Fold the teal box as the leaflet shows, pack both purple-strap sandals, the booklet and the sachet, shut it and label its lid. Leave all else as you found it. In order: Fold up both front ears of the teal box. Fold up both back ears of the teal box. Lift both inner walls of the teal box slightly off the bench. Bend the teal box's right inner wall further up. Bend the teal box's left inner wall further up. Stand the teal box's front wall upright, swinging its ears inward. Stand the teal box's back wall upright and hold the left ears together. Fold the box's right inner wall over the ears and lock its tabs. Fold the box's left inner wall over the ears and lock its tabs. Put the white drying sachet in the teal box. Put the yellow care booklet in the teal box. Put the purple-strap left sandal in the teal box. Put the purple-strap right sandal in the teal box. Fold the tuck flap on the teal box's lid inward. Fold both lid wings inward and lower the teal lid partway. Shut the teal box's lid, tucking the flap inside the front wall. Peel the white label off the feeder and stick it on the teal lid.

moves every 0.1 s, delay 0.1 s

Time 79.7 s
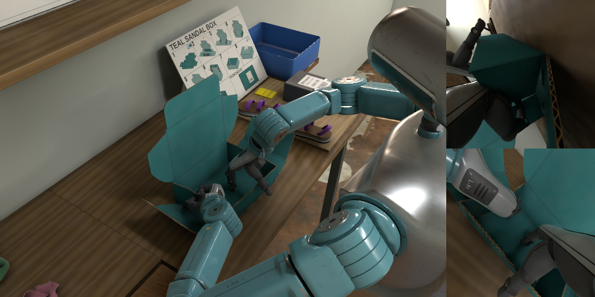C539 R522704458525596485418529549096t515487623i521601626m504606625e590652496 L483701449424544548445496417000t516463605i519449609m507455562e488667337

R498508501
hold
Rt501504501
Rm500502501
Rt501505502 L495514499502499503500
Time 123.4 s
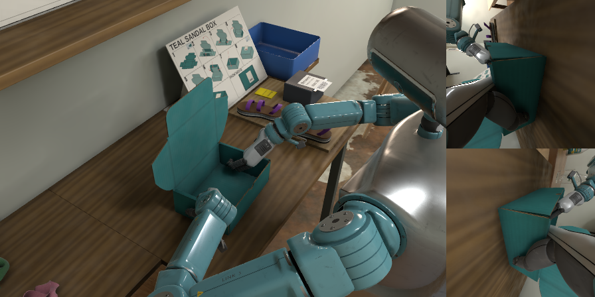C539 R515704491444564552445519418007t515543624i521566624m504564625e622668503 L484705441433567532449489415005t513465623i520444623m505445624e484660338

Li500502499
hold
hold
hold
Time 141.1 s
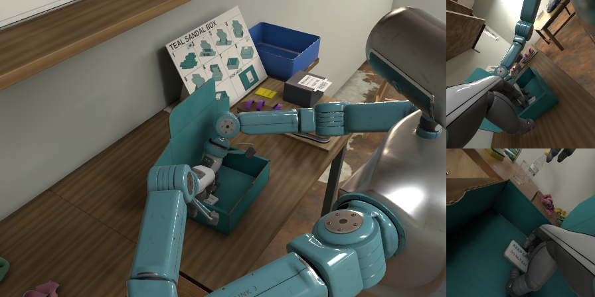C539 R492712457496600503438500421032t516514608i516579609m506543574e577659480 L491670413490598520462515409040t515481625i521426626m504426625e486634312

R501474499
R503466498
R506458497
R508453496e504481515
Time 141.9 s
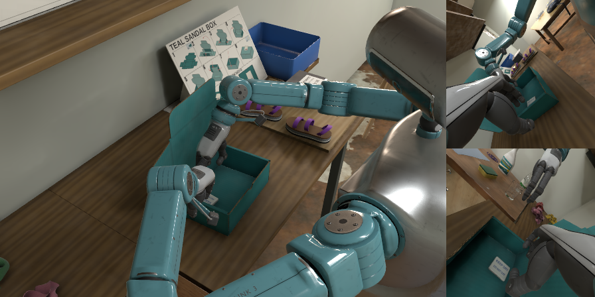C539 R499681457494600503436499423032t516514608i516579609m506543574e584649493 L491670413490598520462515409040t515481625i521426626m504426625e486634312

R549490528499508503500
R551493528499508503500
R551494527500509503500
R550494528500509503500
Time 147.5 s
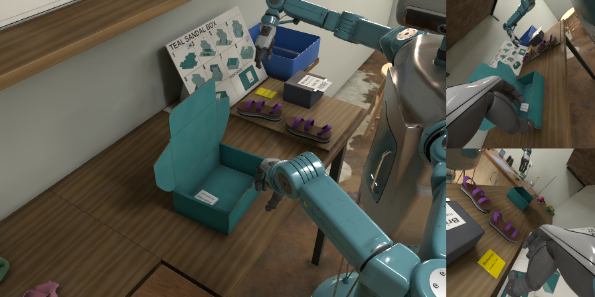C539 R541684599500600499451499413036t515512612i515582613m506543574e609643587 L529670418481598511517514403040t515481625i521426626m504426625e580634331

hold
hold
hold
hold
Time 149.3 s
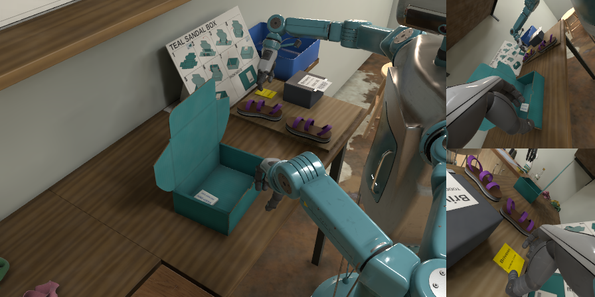C539 R544705594500600500449500414036t515512612i515582613m506543574e616649587 L529670419481598511517515403040t515481625i521426626m504426625e580634331

R500517500
R500512500
R500508500
hold
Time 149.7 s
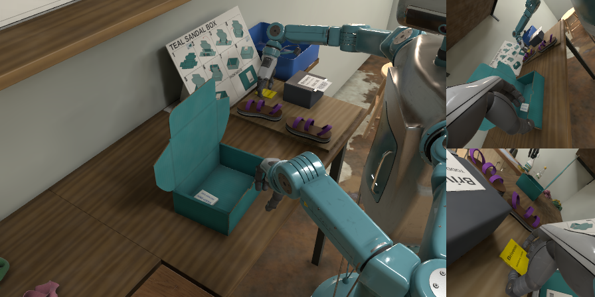C539 R544709594499600500449499414036t515512611i515582612m506543574e615651586 L529670418481598511517515403040t515481625i521426626m504426625e580634331

L499500501
Rt500500501
hold
Rt501506495i501494495
R500507500t502512495i502489495
R500507500t502512496i502488496
R500504500i501496500
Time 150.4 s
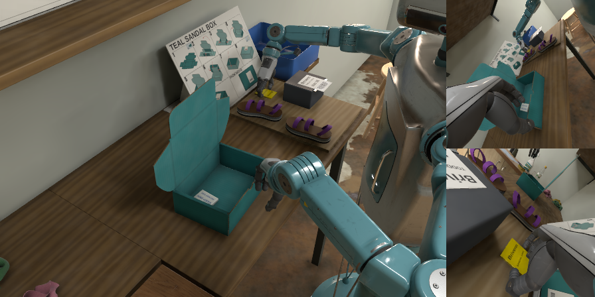C539 R543711594500600500449500414028t516517607i516576608m506543574e615651586 L529670419481598511517515403040t515481625i521426626m504426625e580634331

R500504500t500501500i499500500m500500499
R500505500t500502500i500498500m500500497
Ri500498500
Rm500500497
Rm500500497
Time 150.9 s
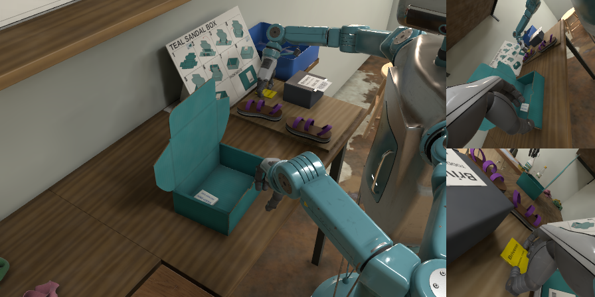C539 R543711594500600500449500414028t516517607i516577608m506544571e615652586 L529670418481598511517515403040t515481625i521426626m504426625e580634331

hold
Rm500500497
hold
Rm500500497
R500503500
R500501500
R500497500m500501498
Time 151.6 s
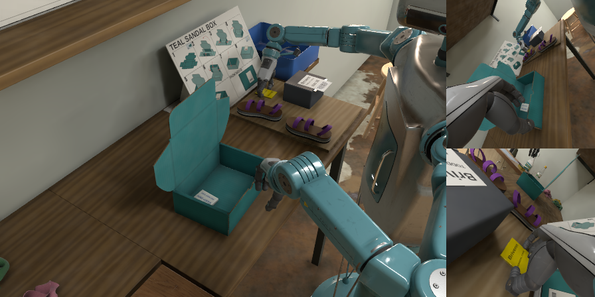C539 R543711594500600500449500414028t516517607i516577608m506544566e615652586 L529670418481598511517515403040t515481625i521426626m504426625e580634331

R500493500
R500487500t500505498i501495498
R500480500
R500472500
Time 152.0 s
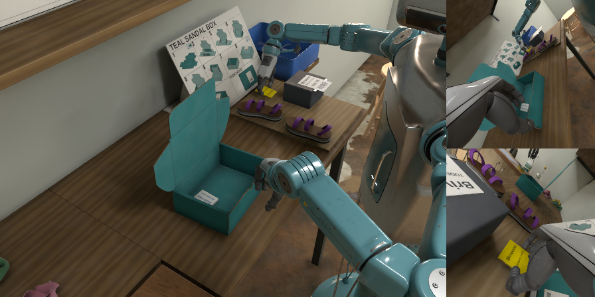C539 R543705594500600500449500414028t517518607i516577608m506545564e616650587 L529670419481598511517515403040t515481625i521426626m504426625e580634331

R500463500
R500458499
R500455500
R500455495500501500500
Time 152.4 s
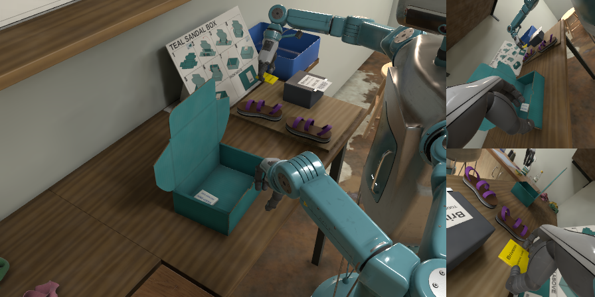C539 R543688594500600500449500414028t517518607i516577608m506545564e617644589 L529670419481598511517515403040t515481625i521426626m504426625e580634331

R499456486e504484504
R497465469500501500500
R496482449500502501500
R495495436500503501500
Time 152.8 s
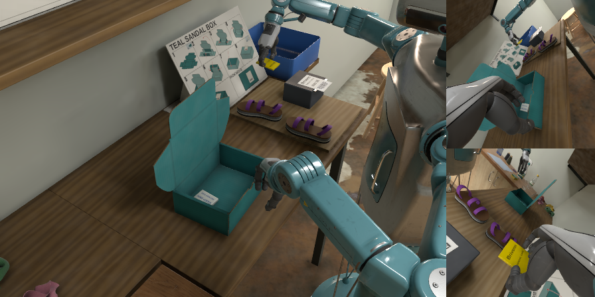C539 R542674581499600501447501415028t517518607i516577608m506545564e620639590 L529670419481598511517514403040t515481625i521426626m504426625e580634331

R495500432500504501500
R495501430500503501500
R495502429499503501500
R495502430499503502500e483508495
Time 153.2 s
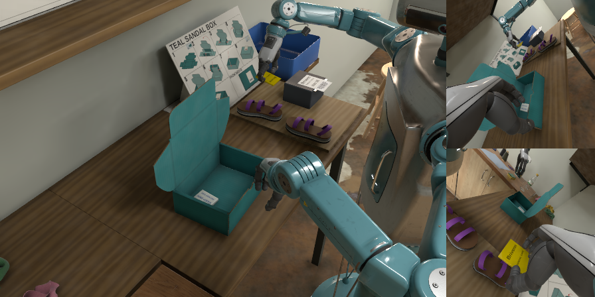C539 R540674552499600503443501418028t517518607i516577608m506545564e619641590 L529670419481598511517514403040t515481625i521426626m504426625e580634331

R494502430500503502500
R492501431500503502500
R487501433500503501500
R481501437
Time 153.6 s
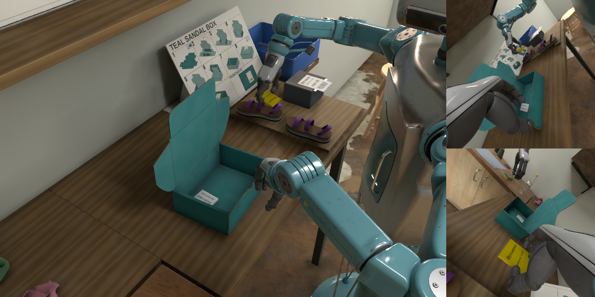C539 R537675523497600504439501420028t517518607i516577608m506545564e605647584 L529670419481598511517514403040t515481625i521426626m504426625e580634331

R474501440499501501500
R468502444
R464502448
R462501450
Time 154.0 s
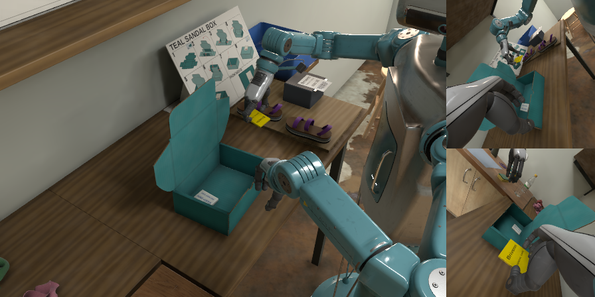C539 R524675499497600503439500421028t517518607i516577608m506545564e583652568 L529670419481598511517514403040t515481625i521426626m504426625e580634331

R461501450
R461503450
R462505451e470492451
R468512461
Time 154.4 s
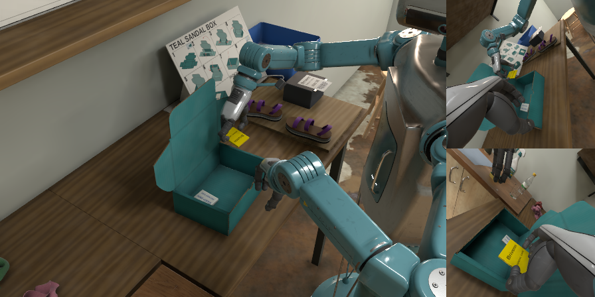C539 R508676477497600503439501421028t517518607i516577608m506545564e568650547 L529670419481598511517514403040t515481625i521426626m504426625e580634331

R478524477
R488534491
R494537499
R497536502
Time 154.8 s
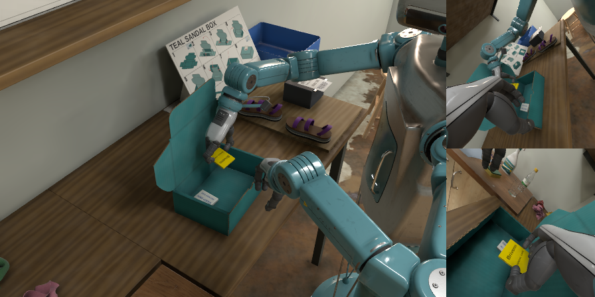C539 R501689471497600503439500421028t517518607i516577608m506545564e566654539 L529670419481598511517514403040t515481625i521426626m504426625e580634331

R497534502
R498532502
R499529501
R500526501
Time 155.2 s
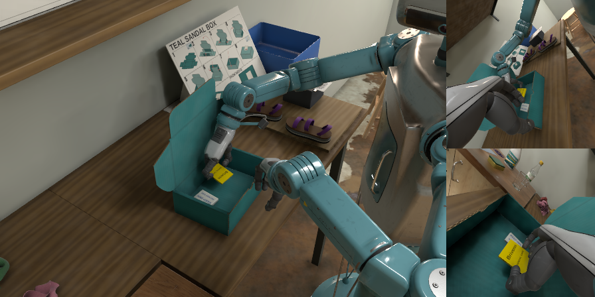C539 R500702471496600503439500421028t517518607i516577608m506545564e568660538 L529670419481598511517514403040t515481625i521426626m504426625e580634331

R500524500
R500521500
R500517500
R500511500
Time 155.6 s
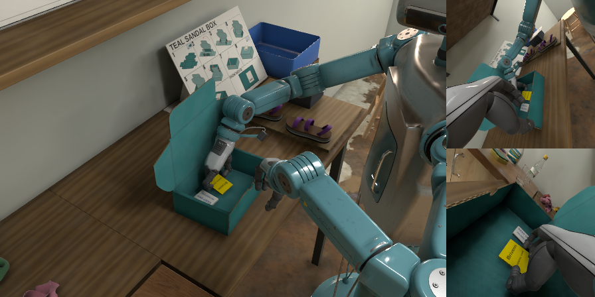C539 R500711471496600503439500421028t517518607i516577608m506545564e570664537 L529670419481598511517514403040t515481625i521426626m504426625e580634331

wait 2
Rt499503499i501496499
Rt500501500i500498500
Rt500499500i500501500
Rt500499500i500502501
Rt500498501i500503503
Rt499497502i499503504
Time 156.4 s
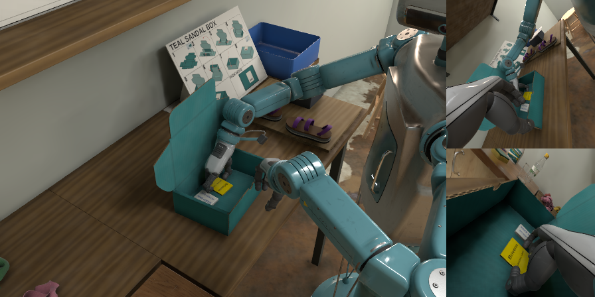C539 R500712471496600503439500421030t516517607i516579609m506545564e570665536 L529670419481598511517515403040t515481625i521426626m504426625e580634331

Rt499494507i499504507m500500502
Rt499495506i499505507m500499505
Ri499507507m500499507
Ri499508504m500499507
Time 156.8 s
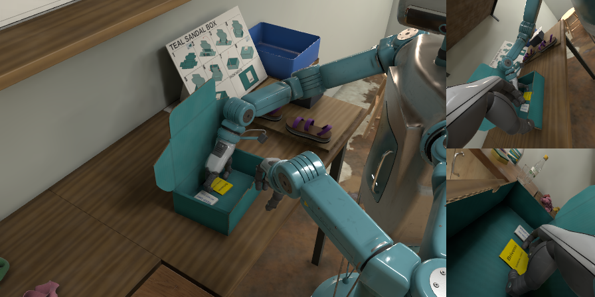C539 R500711471495600502439499421034t515512613i516579615m506544569e570664537 L529670419481598511517515403040t515481625i521426626m504426625e580634331

Rt499498500i499509503m500500505
R500505501t500499500i499510503
R500504501502501499500i499511502m500500502
R499503500i499511502
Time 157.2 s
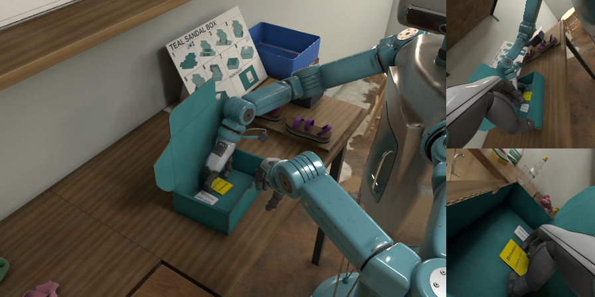C539 R501710471495600502439499421037t515510614i515581617m506543574e570664537 L529670419481598511517514403040t515481625i521426626m504426625e580634331

R499502500i499511501
R499502500501500499500i499508500
hold
hold
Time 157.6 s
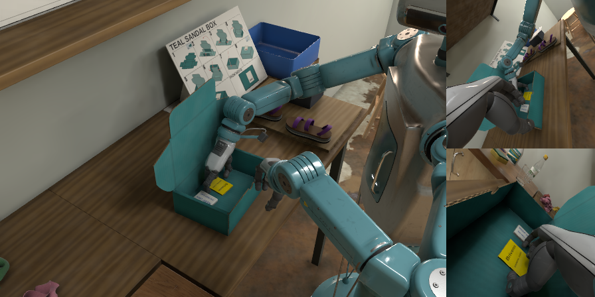C539 R500710471495600503438499421041t515510614i515589617m506543574e570664537 L529670419481598511517514403040t515481625i521426626m504426625e580634331

Ri500501499
R500501500i500500499
R500495500i500499499
R500486500i500497499
R502472499i501495498e494486506
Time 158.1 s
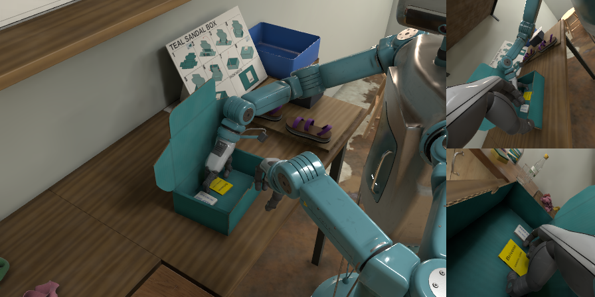C539 R500709471496600503438500421041t515510614i515589616m506543574e569663537 L529670419481598511517515403040t515481625i521426626m504426625e580634331

R504461497i501495499
R506454497
R509452497i500498500
R514454505500499500500
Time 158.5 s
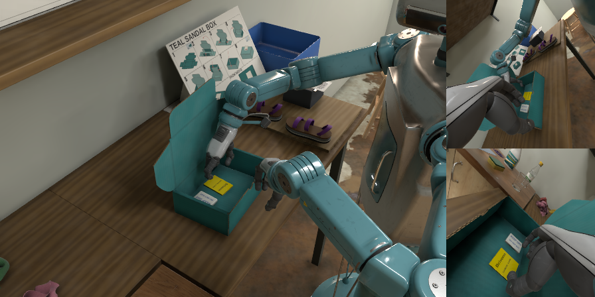C539 R502692470496600503438500421038t515510614i515583614m506543574e567655540 L529670419481598511517515403040t515481625i521426626m504426625e580634331

R520461516499498501500
R527474531499497503500
R532486541499496504500
R535492546498496503500
